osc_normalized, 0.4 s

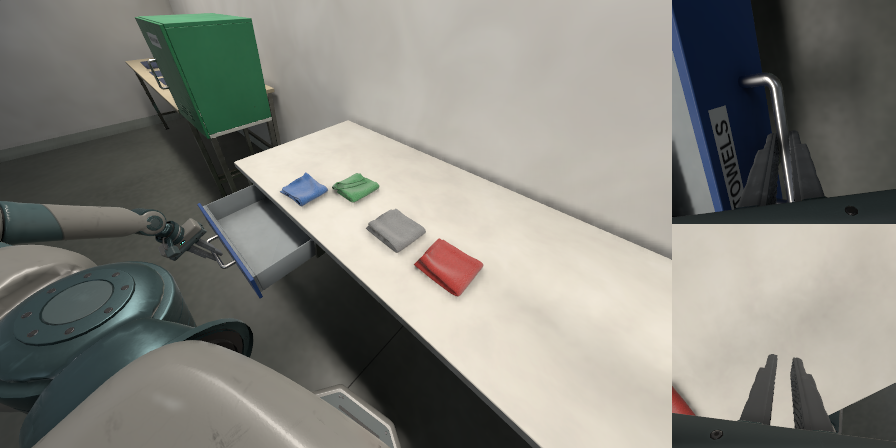R 527 -402 1002, 0 0 -100, -82 -58 0, 18. L 302 676 697, 37 -10 -93, -89 25 -38, 14. Base. Head 32 46. Camera 121 43 1367, 59 37 -72, 53 -85 0

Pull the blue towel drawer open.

[0.000, 0.000, 0.000, 0.000, 0.000, 0.000, 0.72, -0.083, 0.024, 0.000, 0.000, 0.000, 0.000, 0.86, 0.000, 0.000, 0.000, 0.000, 0.000]
